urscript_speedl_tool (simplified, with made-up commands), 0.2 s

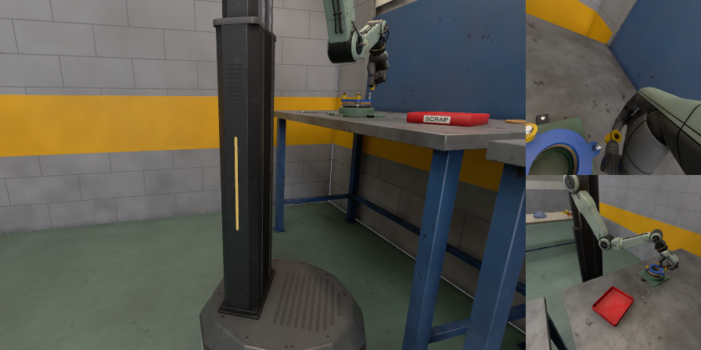R 515 -44 1426, 0 100 0, 56 0 83, 5, tips 22 37 128, 24 72 131, 8 52 79, -13 49 70. Base. Camera 942, 0 26 97, 100 -1 0

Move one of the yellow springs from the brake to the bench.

speedl(in_tool([-0.080, 0.106, 0.123, 0.00, 0.00, 0.12]), a=5)
rq_move(255)
set_thumb([0.000, 0.000, 0.000])
set_index([0.000, 0.000, 0.000])
set_middle([0.000, 0.000, 0.000])
set_ring([0.000, 0.002, -0.005])
set_base([0.000, 0.000, 0.00])
